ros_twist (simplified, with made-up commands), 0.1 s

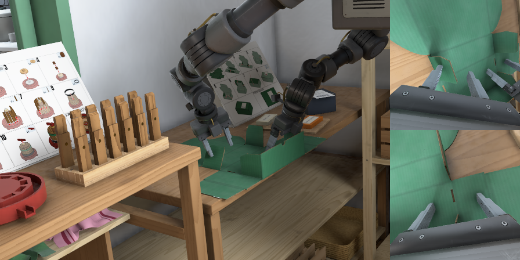R 472 -126 748, 45 -3 -89, -7 -100 0, 99. L 563 68 793, 4 -42 -91, -54 -77 33, 59. Base. Camera -420 1337 1331, 62 -73 -28, -78 -62 -10

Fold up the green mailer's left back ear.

right_twist: {linear: {x: 0.000, y: 0.000, z: 0.000}, angular: {x: 0.00, y: 0.00, z: 0.00}}
right_gripper: {position: 0.100}
left_twist: {linear: {x: 0.014, y: 0.074, z: 0.011}, angular: {x: 0.10, y: 0.01, z: 0.64}}
left_gripper: {position: 0.019}
cmd_vel: {linear: {x: 0.000, y: 0.000}, angular: {z: 0.00}}
